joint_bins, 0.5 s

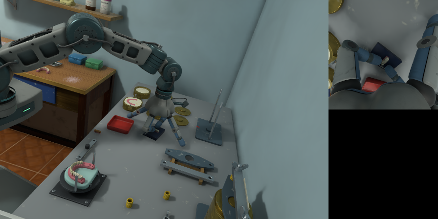R joints 15 -58 54 60 0 67 140, 597 299 6, 0 0 -100, -14 -99 0, 18, tips 0 -18 128, 124 0 138, 0 19 128, -124 0 138. Torso joints 509. Camera 826 -433 504, -25 86 -45, 90 38 22

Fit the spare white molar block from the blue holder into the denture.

128 128 130 129 128 125 128 12 128 132 127 128 128 128 128 124 128 128 128 128 128
